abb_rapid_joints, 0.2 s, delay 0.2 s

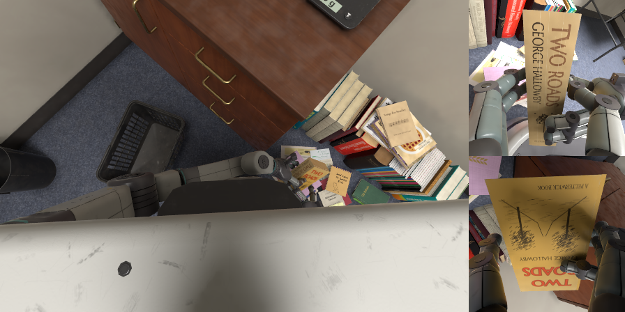R joints -37 5 -6 82 -1 36 -51, 200 -288 369, 87 14 -48, 18 80 57, 126, tips 0 -75 145, 12 74 147, -12 74 147. L joints 32 0 -85 54 -83 22 -149, 236 -281 404, -18 -80 -57, -85 -17 50, 39, tips 0 28 145, 12 -28 146, -12 -28 146. Torso joints 109. Camera 219 -5 1215, 13 -2 -99, -5 -100 2
T_ROB_R: MoveAbsJ [-36.9,5.1,-5.7,81.6,-1.5,35.6,-50.9], vmax, fine, tool0;
T_ROB_R: g_MoveTo 126.1;
T_ROB_R: Set_thumb [0.0,-75.3,145.4];
T_ROB_R: Set_index [11.5,74.2,146.5];
T_ROB_R: Set_middle [-11.5,74.1,146.6];
T_ROB_L: MoveAbsJ [32.1,-0.2,-85.1,53.5,-83.1,21.9,-148.7], vmax, fine, tool0;
T_ROB_L: g_MoveTo 38.7;
T_ROB_L: Set_thumb [0.0,28.0,144.6];
T_ROB_L: Set_index [11.5,-27.8,146.5];
T_ROB_L: Set_middle [-11.5,-27.9,146.4];
Set_torso [108.9];

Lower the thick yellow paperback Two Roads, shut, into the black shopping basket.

T_ROB_R: MoveAbsJ [-45.6,5.3,-3.7,87.2,-0.1,37.2,-52.6], vmax, fine, tool0;
T_ROB_R: Set_thumb [0.0,-75.6,145.4];
T_ROB_R: Set_index [11.5,73.5,146.6];
T_ROB_R: Set_middle [-11.5,73.4,146.7];
T_ROB_L: MoveAbsJ [32.1,0.0,-85.0,53.8,-82.9,22.0,-148.8], vmax, fine, tool0;
T_ROB_L: g_MoveTo 24.0;
T_ROB_L: Set_thumb [0.0,0.0,133.4];
T_ROB_L: Set_index [11.5,-4.7,139.4];
T_ROB_L: Set_middle [-11.5,-4.8,139.4];
